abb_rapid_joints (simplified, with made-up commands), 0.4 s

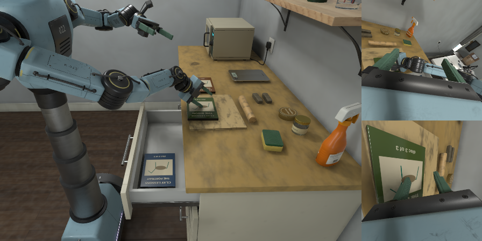R joints 59 -8 -77 50 19 -45 -38, 617 128 964, 69 29 -66, 61 26 75, 59. L joints 28 71 -27 140 52 -31 -131, 427 172 1241, 71 -66 -23, -58 -74 33, 110. Torso joints 417. Camera 479 -819 1477, 2 83 -55, 100 -3 0
T_ROB_R: MoveAbsJ [58.7,-8.2,-77.4,49.8,19.1,-45.0,-38.4], v10, fine, tool0;
T_ROB_R: g_MoveTo 58.9;
T_ROB_L: MoveAbsJ [27.8,70.8,-27.4,139.7,51.6,-31.1,-131.3], v10, fine, tool0;
T_ROB_L: g_MoveTo 110.0;
Set_torso [417.3];

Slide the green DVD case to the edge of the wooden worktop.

T_ROB_R: MoveAbsJ [54.3,-2.3,-79.1,66.6,10.6,-53.3,-29.7], v200, fine, tool0;
T_ROB_R: g_MoveTo 59.6;
T_ROB_L: MoveAbsJ [27.9,70.8,-27.5,139.7,51.7,-31.1,-131.4], v10, fine, tool0;
